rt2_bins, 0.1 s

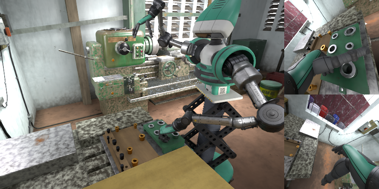R 453 -203 587, 1 0 -100, 100 0 1, 96, tips 15 -12 123, 21 106 124, 4 106 125, -13 107 122, -28 104 102. L 369 229 44, 2 0 -100, -82 58 -2, 6, tips 119 -11 57, 20 -30 98, 6 -34 97, -10 -34 98, -21 -38 54. Base. Camera 581 959 683, -9 -90 -42, -99 10 -1

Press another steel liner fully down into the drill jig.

0 128 128 128 128 128 128 0 128 128 128 128 128 128 128 128 128 128 128 128 128 128 128 128 128 129 128 128 128 225 128 128 128 128 128 128 128 128 127 128 128 127 128 128 128 128 128 128
